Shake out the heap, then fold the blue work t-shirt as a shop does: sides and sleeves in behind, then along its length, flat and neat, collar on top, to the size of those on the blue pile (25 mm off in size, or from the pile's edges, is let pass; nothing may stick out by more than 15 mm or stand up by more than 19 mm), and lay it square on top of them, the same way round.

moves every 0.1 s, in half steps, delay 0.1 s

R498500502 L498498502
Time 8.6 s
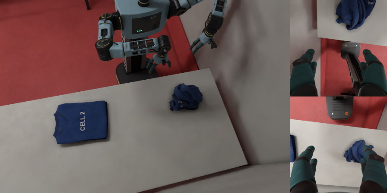C568 R536759409500600500594500535112t519434631i519566631m481566631r481434631e460715406 L603751441500600500406500465111t519566631i519434631m481434631r481566631e621696516

B500495494
B500483479
B499470464
B499464458
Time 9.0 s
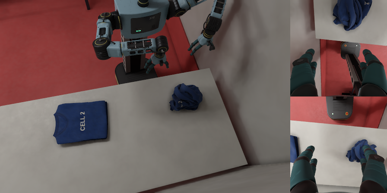C568 R530759408499600500595501531112t519434631i519566631m481566631r481434631e455715406 L598751436499600500405499469111t519566631i519434631m481434631r481566631e618695511

R482498497 B499469464
B499483480
hold
hold
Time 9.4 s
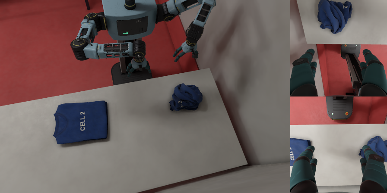C568 R505760401501600501597499522112t519434631i519566631m481566631r481434631e433715408 L576750423501600501403501477111t519566631i519434631m481434631r481566631e606696497

hold
hold
hold
hold
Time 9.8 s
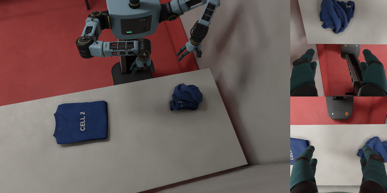C568 R510759402499600500597501523112t519434631i519566631m481566631r481434631e434715408 L581751425500600500403500477111t519566631i519434631m481434631r481566631e606696497

hold
hold
hold
hold
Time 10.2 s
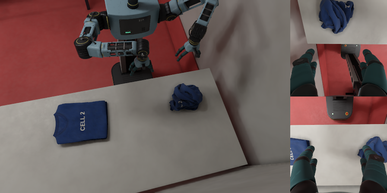C568 R509759402500600500597500523112t519434631i519566631m481566631r481434631e434715408 L580751425500600500403500477111t519566631i519434631m481434631r481566631e606696497

hold
hold
L498498502500500502500
L500502502498496506500
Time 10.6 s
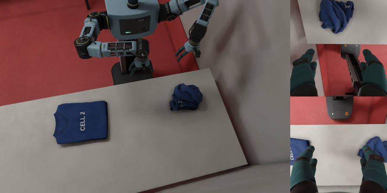C568 R509759402500600500597500523112t519434631i519566631m481566631r481434631e434715408 L580751425500600500403500477111t519566631i519434631m481434631r481566631e606696497

L498504500495492514500e507508510
L496506498490486523500e511514519
L494506494488480533500e514520527
L493508488483474545500e522532535
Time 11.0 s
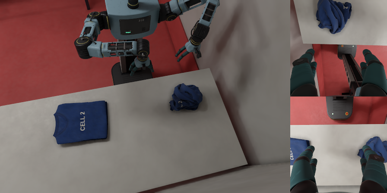C568 R509759402500600500597500523112t519434631i519566631m481566631r481434631e434715408 L580751424492600497404491473111t519566631i519434631m481434631r481566631e607697499

L491506479478468557500e526542540
L488502471476462569500e529554544
L486498461473456578500e531564544
L487492451470452586500e533578544
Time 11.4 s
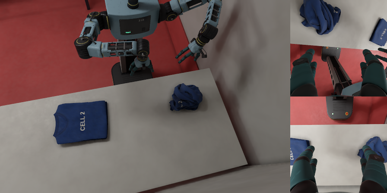C568 R509759402500600500597500523112t519434631i519566631m481566631r481434631e434715408 L578752420463591482418459459111t519566631i519434631m481434631r481566631e611703505

L490484439470446596500e534590536
L493480427471440604500e534606528
L497480416477436611500e531616514
L500488404485434615500e528626498
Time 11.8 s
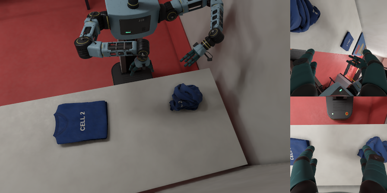C568 R509759402500600500597500523112t519434631i519566631m481566631r481434631e434715408 L576749410432557454465420451111t519566631i519434631m481434631r481566631e616716511

L499504396497434616500e523628477
L489526387511436617500e517630455
L469554382525440612500e506626432
L437586382544448603500e498612412
